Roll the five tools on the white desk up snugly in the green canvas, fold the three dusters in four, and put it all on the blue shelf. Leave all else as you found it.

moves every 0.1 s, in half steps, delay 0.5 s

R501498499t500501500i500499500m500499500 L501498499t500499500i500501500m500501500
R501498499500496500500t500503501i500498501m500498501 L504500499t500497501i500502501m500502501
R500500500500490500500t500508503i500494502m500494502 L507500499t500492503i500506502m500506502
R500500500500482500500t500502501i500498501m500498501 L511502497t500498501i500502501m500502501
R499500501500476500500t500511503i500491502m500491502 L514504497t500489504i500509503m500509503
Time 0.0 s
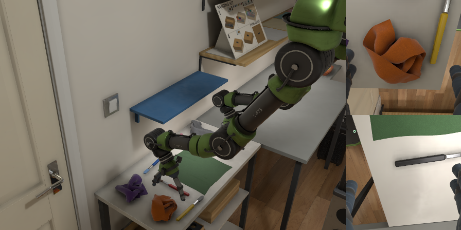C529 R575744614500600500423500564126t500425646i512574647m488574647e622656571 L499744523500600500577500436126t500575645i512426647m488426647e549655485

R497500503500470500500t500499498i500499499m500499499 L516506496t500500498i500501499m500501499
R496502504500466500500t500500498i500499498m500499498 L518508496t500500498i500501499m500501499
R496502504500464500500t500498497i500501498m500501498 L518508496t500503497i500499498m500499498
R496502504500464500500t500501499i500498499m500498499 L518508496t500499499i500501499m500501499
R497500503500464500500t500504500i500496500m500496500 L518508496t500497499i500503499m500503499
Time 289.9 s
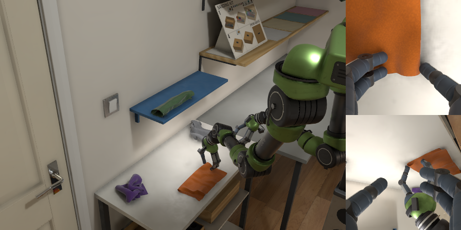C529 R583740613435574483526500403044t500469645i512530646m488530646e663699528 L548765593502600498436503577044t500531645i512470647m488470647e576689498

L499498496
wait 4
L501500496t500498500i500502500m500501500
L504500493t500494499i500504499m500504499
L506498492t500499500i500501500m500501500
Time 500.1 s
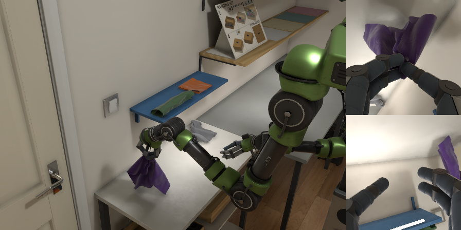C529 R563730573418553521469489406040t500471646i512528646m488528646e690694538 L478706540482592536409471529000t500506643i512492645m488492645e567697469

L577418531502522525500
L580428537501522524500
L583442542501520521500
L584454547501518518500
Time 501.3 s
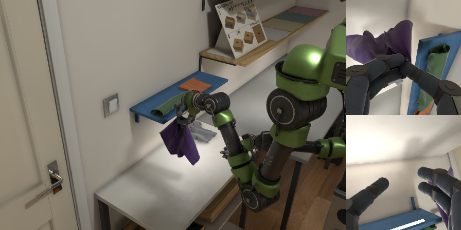C529 R564730573418553521469489406040t500471646i512528646m488528646e690694538 L511674556464581546437442552000t500506643i512492645m488492645e577698469

hold
hold
hold
hold
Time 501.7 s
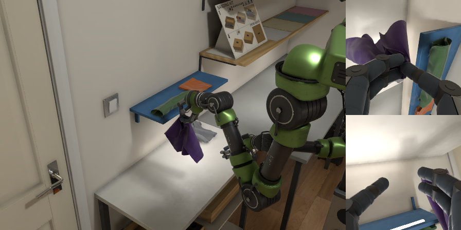C529 R563730573418553521469489406040t500471646i512528646m488528646e690694538 L512674557464581546438442553000t500506643i512492645m488492645e577698469

hold
hold
hold
hold
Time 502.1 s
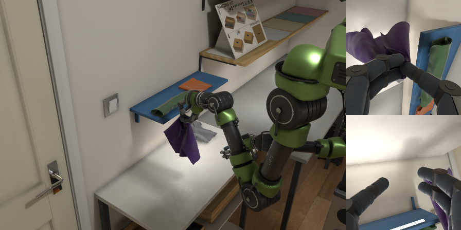C529 R564730573418553521469489406040t500471646i512528646m488528646e690694538 L513674557464581546438442553000t500506643i512492645m488492645e577698469

hold
hold
hold
hold
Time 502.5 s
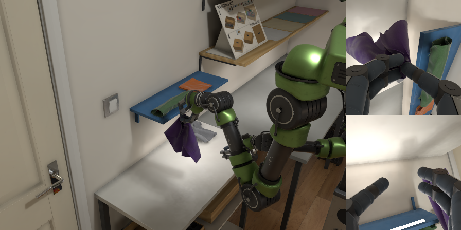C529 R563730573418553521469489406040t500471646i512528646m488528646e690694538 L512674557464581546438442553000t500506643i512492645m488492645e577698469

hold
hold
hold
hold
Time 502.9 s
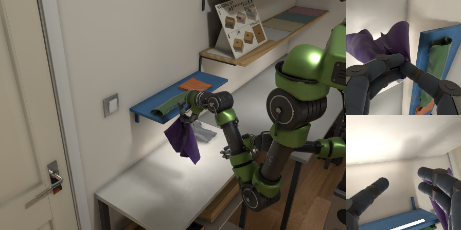C529 R564730573418553521469489406040t500471646i512528646m488528646e690694538 L512674557464581546438442553000t500506643i512492645m488492645e577698469

hold
hold
hold
hold
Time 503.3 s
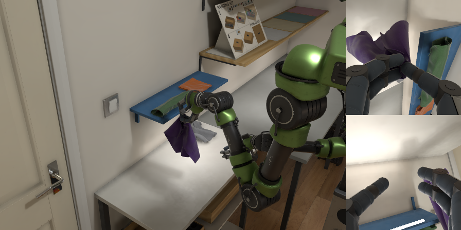C529 R564730573418553521469489406040t500471646i512528646m488528646e690694538 L512674557464581546438442553000t500506643i512492645m488492645e577698469

hold
hold
hold
hold
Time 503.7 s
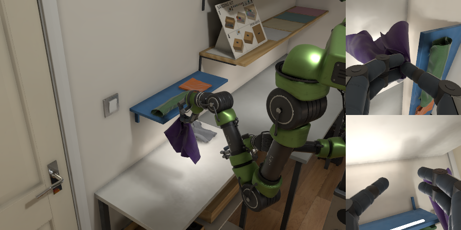C529 R563730573418553521469489406040t500471646i512528646m488528646e690694538 L512674557464581546438442553000t500506643i512492645m488492645e577698469

hold
hold
hold
hold
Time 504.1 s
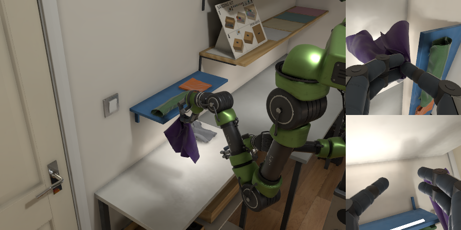C529 R564730573418553521469489406040t500471646i512528646m488528646e690694538 L512674557464581546438442553000t500506643i512492645m488492645e577698469

hold
hold
hold
hold
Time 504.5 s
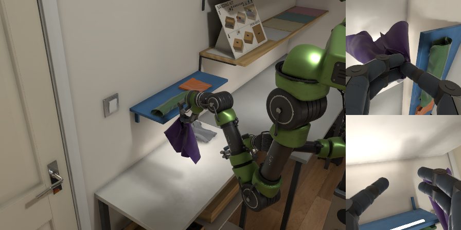C529 R563730573418553521469489406040t500471646i512528646m488528646e690694538 L512674557464581546438442553000t500506643i512492645m488492645e577698469

hold
hold
hold
hold
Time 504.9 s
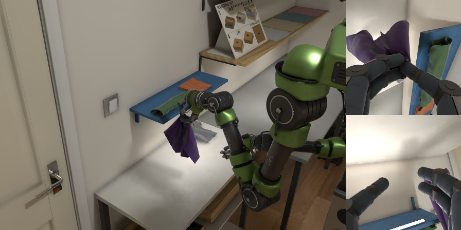C529 R564730573418553521469489406040t500471646i512528646m488528646e690694538 L512674557464581546438442553000t500506643i512492645m488492645e577698469

hold
hold
hold
hold
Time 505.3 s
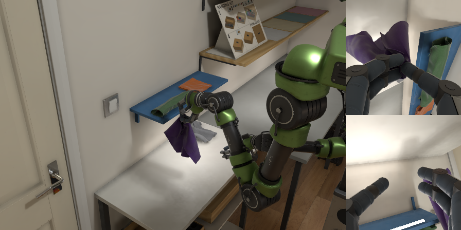C529 R563730573418553521469489406040t500471646i512528646m488528646e690694538 L512674557464581546438442553000t500506643i512492645m488492645e577698469

hold
hold
hold
hold
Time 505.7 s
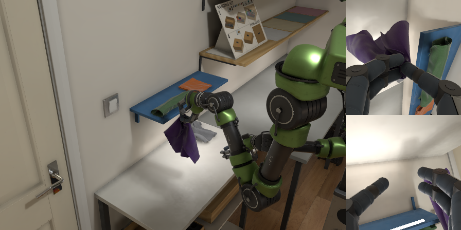C529 R564730573418553521469489406040t500471646i512528646m488528646e690694538 L512674557464581546438442553000t500506643i512492645m488492645e577698469

hold
hold
hold
hold
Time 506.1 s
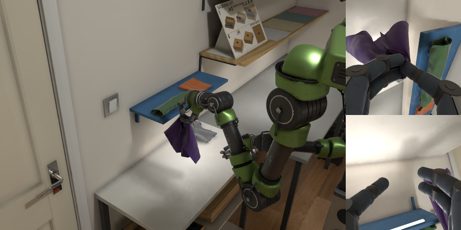C529 R564730573418553521469489406040t500471646i512528646m488528646e690694538 L512674557464581546438442553000t500506643i512492645m488492645e577698469

hold
R501498496500502500500 L506498500504494499500
R501500496501504501500 L508498503509488494500
R502500493504506501500 L513498507513478490500
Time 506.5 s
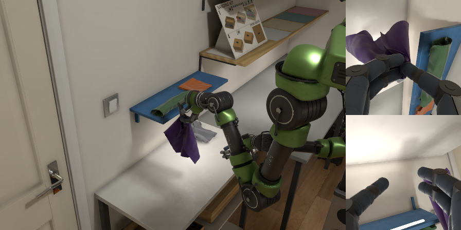C529 R563730573418553521469489406040t500471646i512528646m488528646e690694538 L512674557464581546438442553000t500506643i512492645m488492645e577698469

R502500493504508501500 L514498509517472486500
R502500490506508503500 L517500509520468483500
R502500490506510503500 L520500509520466483500
R502500490506510503500 L520498509521466485500
R502500490507510502500 L520498509521466485500
R502500490507510502500 L521498510523466483500
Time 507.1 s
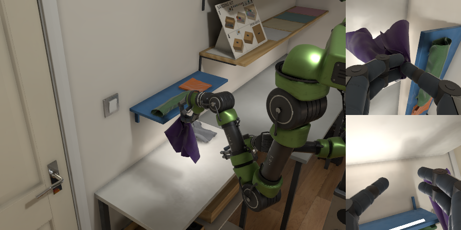C529 R564730573418552523467490406040t500471646i512528646m488528646e690694539 L513674558463580547433442546000t500506643i512492645m488492645e578699469

R502500490507510502500 L520498512522466482500
R500500489506510503500 L520498512522466482500
R502500487506510503500 L520498512522466482500
R500500489506510503500 L521498510522466482500
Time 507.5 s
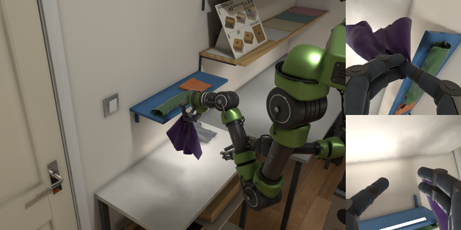C529 R564730572418550529462492408040t500471646i512528646m488528646e688694542 L516674559462578549421445527000t500506643i512492645m488492645e579698470

R502500490506508503500 L520498509522466482500
R502500490504508501500 L520498509522466482500
R503502489504510501500 L520500512520466483500
R502500490506510500500 L520498512521466485500
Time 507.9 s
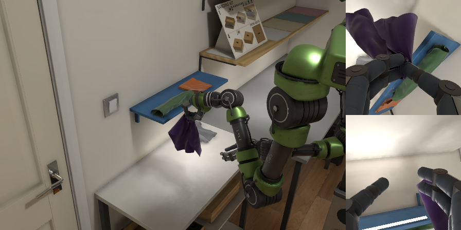C529 R564730570420548535457495410040t500471646i512528646m488528646e686695544 L519674562460576551413451505000t500506643i512492645m488492645e579698473

R502500490507510502500 L520498512520466483500
R502500490506510503500 L520500509522466482500
R500502489506510503500 L521498510522466482500
R500500489506510503500 L521500510522466482500
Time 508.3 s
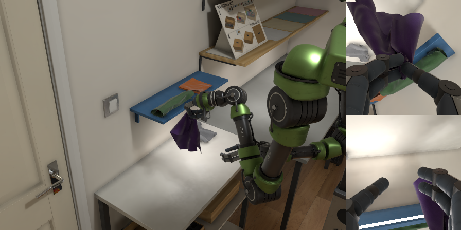C529 R564730569421546540453496412040t500471646i512528646m488528646e684696546 L522674563458574552410460484000t500506643i512492645m488492645e580697476

R500502489507510502500 L520498512522466482500
R502500490507510502500 L518498510522464482500i500504499
R502500490506508503500 L517500509520466483500
R500500492504508501500 L517498509517472486500
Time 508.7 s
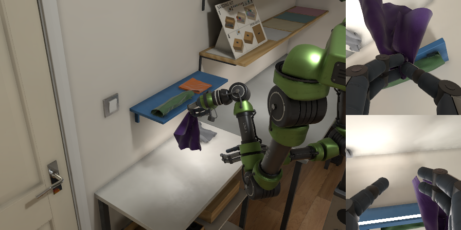C529 R564730568423544546448499414040t500471646i512528646m488528646e681696547 L524674566454572553412471463000t500506643i512492645m488492645e580696481

R502500493 L514498506514478489500
R500500494
L506498500504492496500
hold
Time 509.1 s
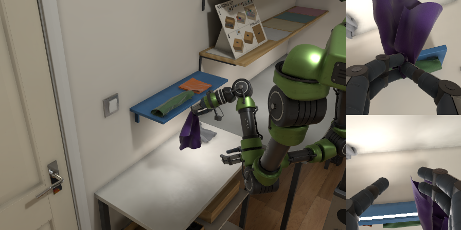C529 R564731567425542551444501417040t500471646i512528646m488528646e678697547 L527674568451570552418484445000t500506643i512492645m488492645e580695486

hold
hold
hold
hold
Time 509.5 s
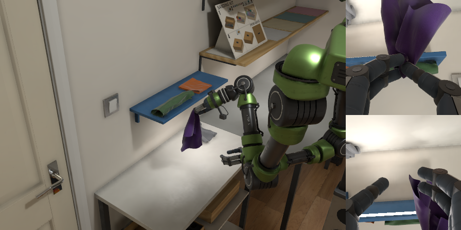C529 R564731566426540554441502419040t500471646i512528646m488528646e676697547 L529674569449569552425493435000t500506643i512493645m488492645e581694488

hold
L501500496
hold
hold
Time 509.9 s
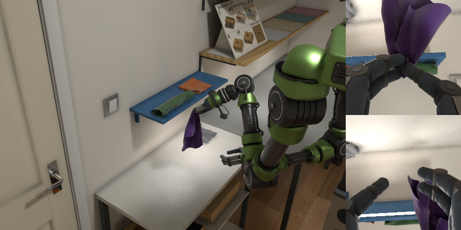C529 R564731566426540554441502419040t500471646i512528646m488528646e676697547 L529674569449569551425494434000t500506643i512493645m488492645e581694489

hold
hold
hold
hold
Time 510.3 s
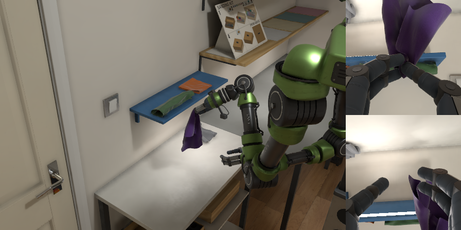C529 R564731566426540554441502419040t500471646i512528646m488528646e676697547 L529674569449569551425494434000t500506643i512493645m488492645e581694488

hold
R490498504504502504500
R479498512508502506500
R461498523513502510500
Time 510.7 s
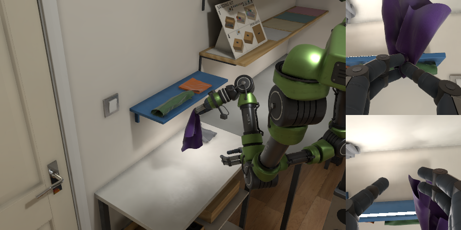C529 R564731566426540554441502419040t500471646i512528646m488528646e676697547 L529674569449569551425494434000t500506643i512493645m488492645e581694488

R449498533515502513500 L500498497
R441498540518502516500
R440498539518502516500
R449498533517502514500
R460498525514502512500
R476498515
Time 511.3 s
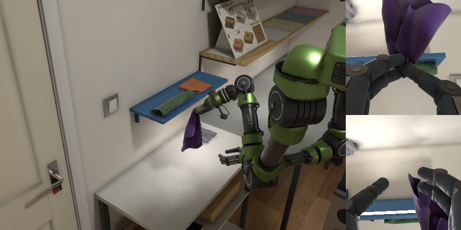C529 R560731568426536556441503420040t500471646i512528646m488528646e673698545 L529674569449569551425494434000t500506643i512493645m488492645e581694488

hold
hold
hold
hold
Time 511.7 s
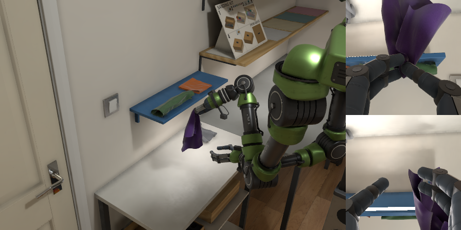C529 R551730574424524560439506421040t500471646i512528646m488528646e665699542 L529674569449569551425494434000t500506643i512493645m488492645e581694488

R492500500503500506500t500501500m500499500
R484500501505502511500m500501500
R476500501511502520500t500504499i500497500m500498500
R472500502515504524500t500502500m500497500
